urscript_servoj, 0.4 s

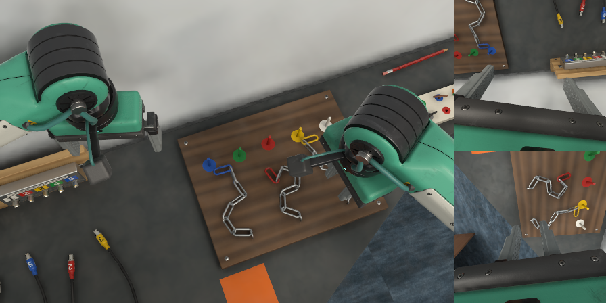R joints 97 63 -79 111 -81 105 -63, 517 -343 192, -1 0 -100, 93 37 0, 30. L joints 97 14 -73 86 -84 109 -106, 578 -6 246, 0 0 -100, 0 100 0, 110. Torso joints 535. Camera 327 -156 848, 36 -2 -93, -6 -100 0
servoj([1.6855, 1.1051, -1.3704, 1.9356, -1.4072, 1.8331, -1.0928]) # right
rq_move(186) # right
servoj([1.6989, 0.2366, -1.2737, 1.4956, -1.4678, 1.9048, -1.8464]) # left
rq_move(0) # left
set_torso([0.535])

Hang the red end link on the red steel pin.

servoj([1.6542, 1.0499, -1.3908, 1.9009, -1.4413, 1.7925, -0.7751]) # right
